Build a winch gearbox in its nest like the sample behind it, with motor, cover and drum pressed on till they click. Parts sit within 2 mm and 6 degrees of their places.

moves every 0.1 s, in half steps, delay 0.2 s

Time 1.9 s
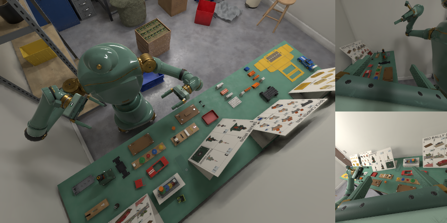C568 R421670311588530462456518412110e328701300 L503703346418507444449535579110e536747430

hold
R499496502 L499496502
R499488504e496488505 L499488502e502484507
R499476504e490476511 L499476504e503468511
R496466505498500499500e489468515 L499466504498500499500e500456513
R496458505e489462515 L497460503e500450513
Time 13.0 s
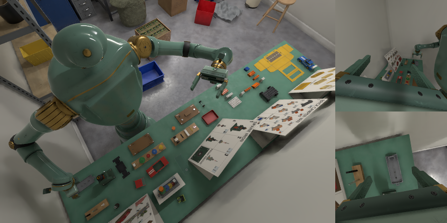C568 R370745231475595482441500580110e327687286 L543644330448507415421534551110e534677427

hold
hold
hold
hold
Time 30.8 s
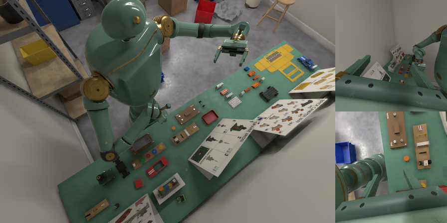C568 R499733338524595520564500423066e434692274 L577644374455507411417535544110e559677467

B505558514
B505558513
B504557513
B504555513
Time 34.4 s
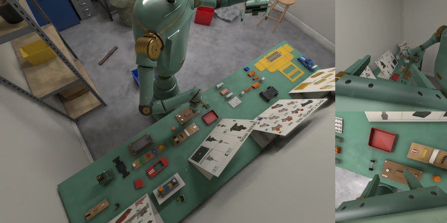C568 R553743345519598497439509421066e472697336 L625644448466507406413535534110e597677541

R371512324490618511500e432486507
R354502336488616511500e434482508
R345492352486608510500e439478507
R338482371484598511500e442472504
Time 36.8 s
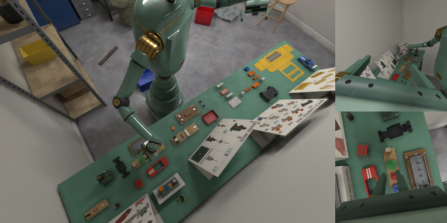C568 R469756274465591476443500582024e443689341 L625644448466507406413535534110e597677541

R501530503
R502514501
hold
R498502499
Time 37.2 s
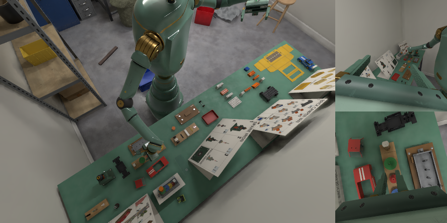C568 R469763274465591476443500582024e445692341 L625644448466507406413535534110e597677541

hold
hold
hold
R506506508
R510514514502500501496
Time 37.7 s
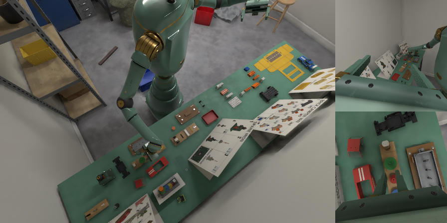C568 R469764274465591476443500582024e445692342 L625644448466507406413535534110e597677541

R509518511
R504518506500500500500
R502512501
R500506500
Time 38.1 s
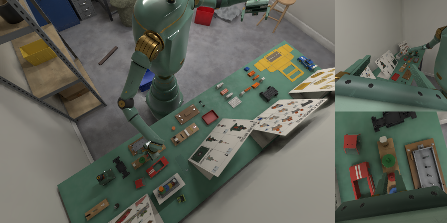C568 R470767276465591476443499582020e447693342 L625644448466507406413535534110e597677541

hold
hold
R499500502500500500480
hold
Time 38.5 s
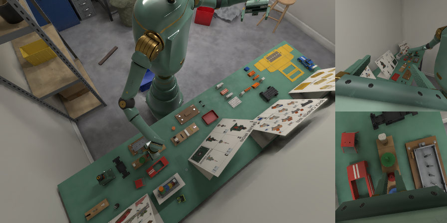C568 R470768276465591476443500582020e447694342 L625644448466507406413535534110e597677541

hold
hold
hold
hold
hold
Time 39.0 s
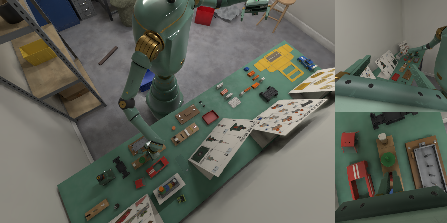C568 R470768276465591476443500582009e447694342 L625644448466507406413535534110e597677541

R498490499
R497476501
R499460504
R497448509e476486503
R491440528
R484442554
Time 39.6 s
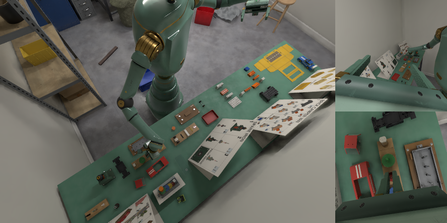C568 R470762277465591476443500582009e443691343 L625644448466507406413535534110e597677541

R479460575
R475484589
R476514585
R478538573
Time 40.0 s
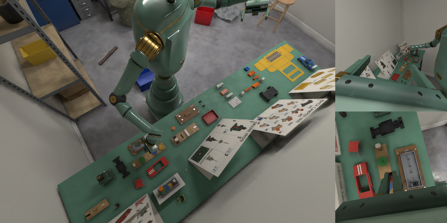C568 R467752289466591475443501582009e431688350 L625644448466507406413535534110e597677541

R487550546
R495546522
R500530506e507516511
R500514500
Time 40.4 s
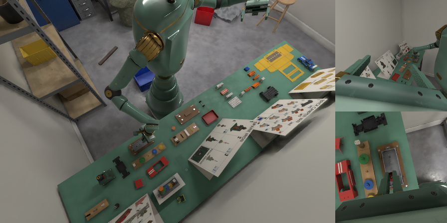C568 R463760302465591476443500582009e428691357 L625644448466507406413535534110e597677541

R500506500
hold
hold
hold
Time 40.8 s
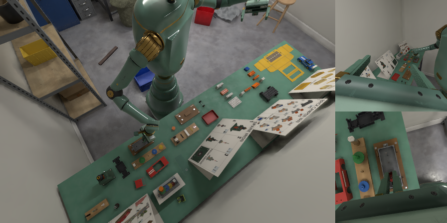C568 R464763302465591476443500582009e429692358 L625644448466507406413535534110e597677541

hold
R502504501
R502508501500498500500
R502512501
R502512501
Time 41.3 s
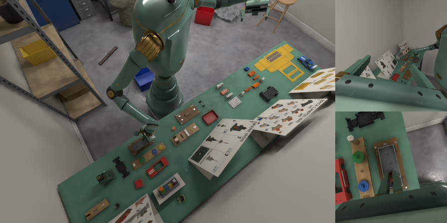C568 R464764302465591476443500582009e429692358 L625644448466507406413535534110e597677541

R499514502
R500516500
hold
hold
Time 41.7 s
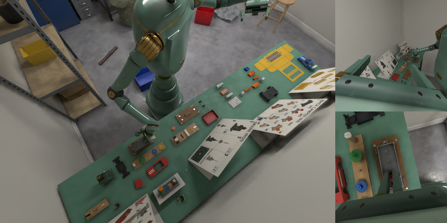C568 R464767302465591476442500582009e430693358 L625644448466507406413535534110e597677541

hold
hold
R499500502500500500515
R500500500500500500509
hold
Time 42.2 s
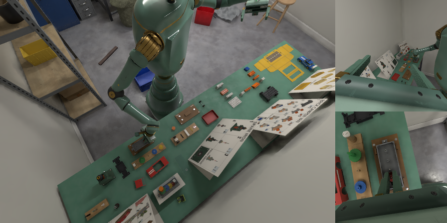C568 R464767302465591476442500582018e430693358 L625644448466507406413535534110e597677541

R498500499500500500497
R498498499
R500488500
R504476501
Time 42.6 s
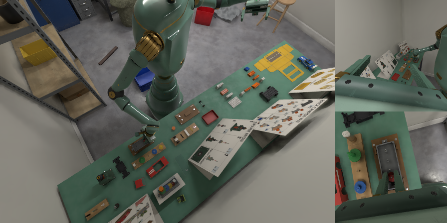C568 R464767302465591476442500582016e430693358 L625644448466507406413535534110e597677541

R516468495
R536466487501500498505
R563476475
R585490467503502499503
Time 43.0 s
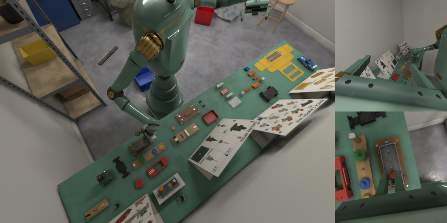C568 R468761301466591476442500582020e431692356 L625644448466507406413535534110e597677541

R596498464e583532458
R593500468501500498500e584532469
R571506475
R545512483
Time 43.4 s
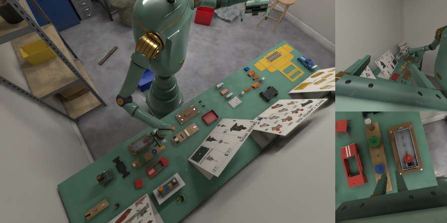C568 R487760293466591477443499582023e447698347 L625644448466507406413534534110e597677541

R521514492501500498500
R507510498
R499506502
hold
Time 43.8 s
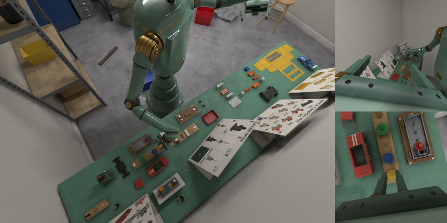C568 R493763291467592478443499582023e454700345 L625644448466507406413535534110e597677541

hold
R500500500
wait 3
R497516497500500500497
R495530496
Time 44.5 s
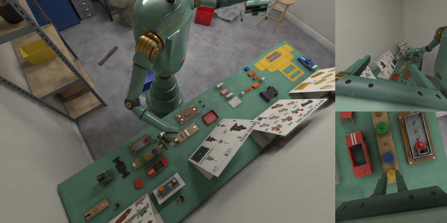C568 R493763291467592477443500582023e453700345 L625644448466507406413535534110e597677541

R497524497
R500508500498500499500
hold
hold
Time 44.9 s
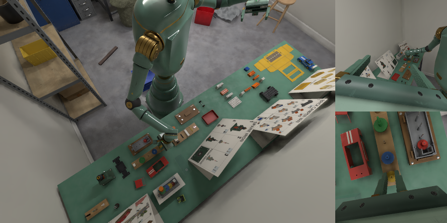C568 R492768291467592478443499582020e454701346 L625644448466507406413535534110e597677541

hold
R498500499500500500480
hold
hold
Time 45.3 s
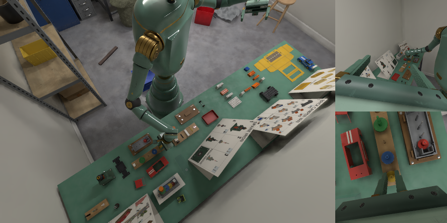C568 R492768291467592477443500582018e454701346 L625644448466507406413535534110e597677541

hold
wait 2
R500486500
R497472501
R482460504
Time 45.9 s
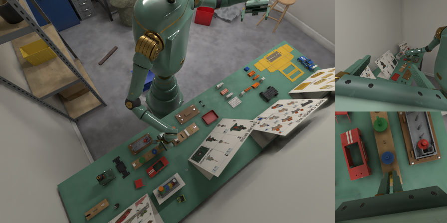C568 R492767291467592477443500582009e454701346 L625644448466507406413535534110e597677541

R459458510
R429470519
R403486525e416468531
R390496527e413468545
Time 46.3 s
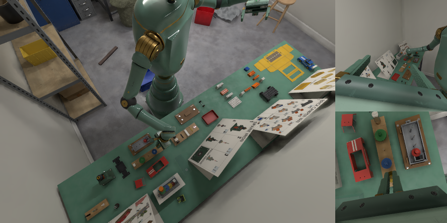C568 R484759293467592477443501582009e444696347 L625644448466507406413535534110e597677541

R393500526e421468548
R417508521e444478541
R445514513
R473514506
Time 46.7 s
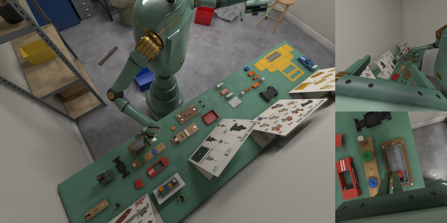C568 R463759298468592477443500582009e428690356 L625644448466507406413535534110e597677541

R491510501
R499506502500498500500
hold
hold
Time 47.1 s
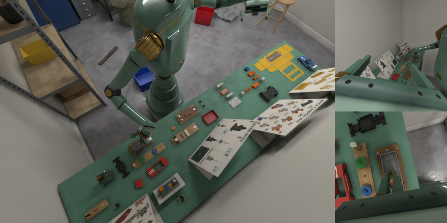C568 R460762299467592477442500582009e427690358 L625644448466507406413535534110e597677541

R500500500
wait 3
R498504499
R498510499
R498512499500502500500
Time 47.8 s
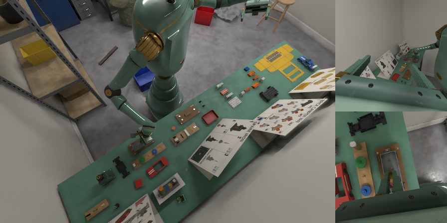C568 R460762299467592477442500582009e427690358 L625644448466507406413535534110e597677541

R500512500
R499514502
R500516500
R500510500
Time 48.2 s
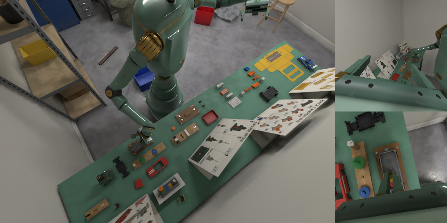C568 R460765299467592477443500582009e428691358 L625644448466507406413535534110e597677541

hold
hold
R499500502500500500514
R500500500500500500509
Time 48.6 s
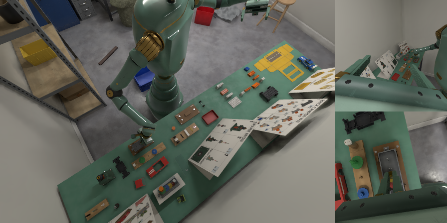C568 R460766299467592477443500582009e428691358 L625644448466507406413535534110e597677541

R498498499
R498490499
R503480499
R513472492
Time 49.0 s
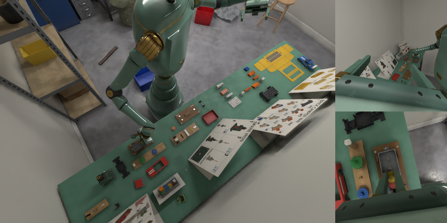C568 R459766299467592477443500582018e428691358 L625644448466507406413535534110e597677541

R527472482500500500503
R549482466
R566492452499500502505e560518452
R575496447e573522452
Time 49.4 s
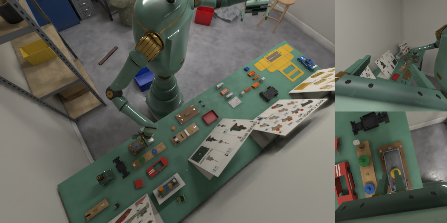C568 R465761295467592477443500582018e431691353 L625644448466507406413535534110e597677541

R571498450e573520457
R554506463
R535514478
R516514489
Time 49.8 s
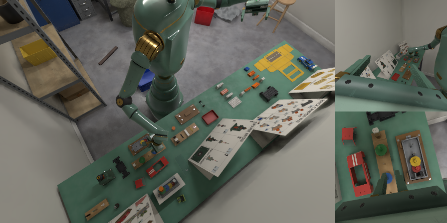C568 R478761285466591477443500582023e443694346 L625644448466507406413534534110e597677541

R505510497
hold
R499502502
hold
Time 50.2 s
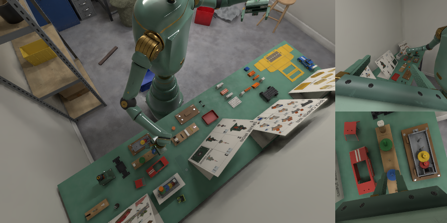C568 R482763283466591477443500582023e449696344 L625644448466507406413535534110e597677541

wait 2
R496516499500500500497
R494530498500500500507
R496524499
R498510499
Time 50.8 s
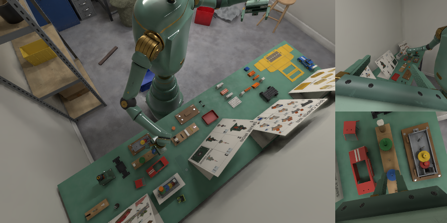C568 R481766283466591477443500582020e449697344 L625644448466507406413535534110e597677541

hold
hold
R500498500500500500480
hold
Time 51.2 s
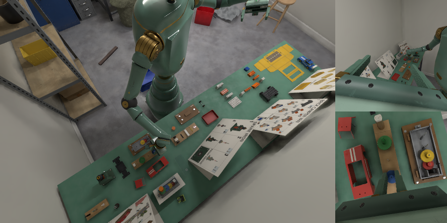C568 R481768283466591477443500582020e450697344 L625644448466507406413535534110e597677541

hold
hold
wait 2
R500488500
R497474501
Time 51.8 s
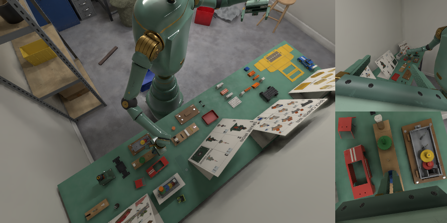C568 R481768283466591477443500582009e450697344 L625644448466507406413535534110e597677541

R487462506
R472456514
R445466526
R420480537e425474536
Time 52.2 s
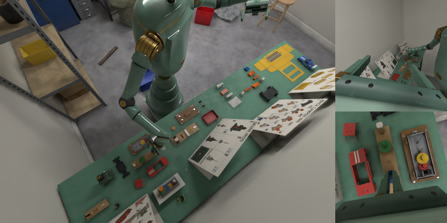C568 R479762284467591476443500582009e447695344 L625644448466507406413535534110e597677541

R408490543e422476550
R408496541
R429504531
R453514522
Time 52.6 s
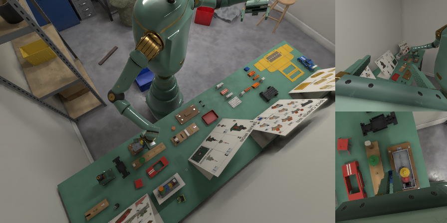C568 R461758293467591476443500582009e429688354 L625644448466507406413535534110e597677541

R477514511499500502500
R492510504
hold
R500502500
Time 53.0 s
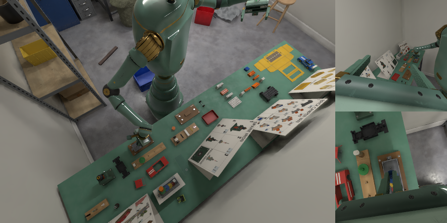C568 R455760296466591476443500582009e425688358 L625644448466507406413535534110e597677541

hold
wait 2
R498504499
R498510499
R500512500
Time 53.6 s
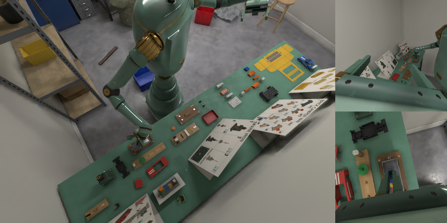C568 R455760296466591476443500582009e425688358 L625644448466507406413535534110e597677541

R500512500
R500514500
R500516500
hold
